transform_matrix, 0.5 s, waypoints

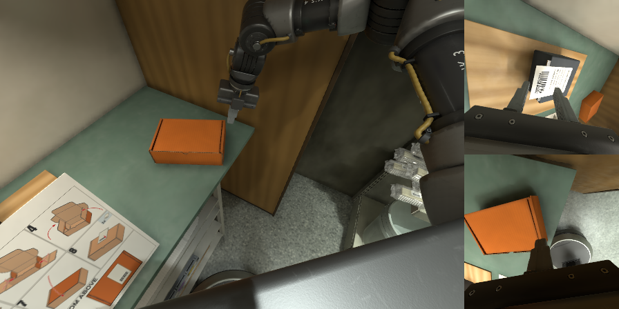R 590 -126 944, 6 20 -98, -26 -94 -21, 0. L 367 686 893, 42 -39 -82, 60 -56 57, 46. Base. Camera 122 -17 1389, 59 -14 -80, -23 -97 0
right matrix: 0.963 -0.263 0.061 0.590 -0.270 -0.942 0.200 -0.126 0.004 -0.209 -0.978 0.944; gripper: 0.000
left matrix: 0.678 0.604 0.420 0.367 0.735 -0.557 -0.386 0.686 0.001 0.570 -0.821 0.893; gripper: 0.046
base: 0.000 0.000 0.000

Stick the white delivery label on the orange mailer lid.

right matrix: 0.963 -0.263 0.060 0.591 -0.270 -0.942 0.201 -0.126 0.004 -0.209 -0.978 0.944
left matrix: 0.676 0.604 0.422 0.381 0.736 -0.556 -0.385 0.675 0.002 0.571 -0.821 0.877
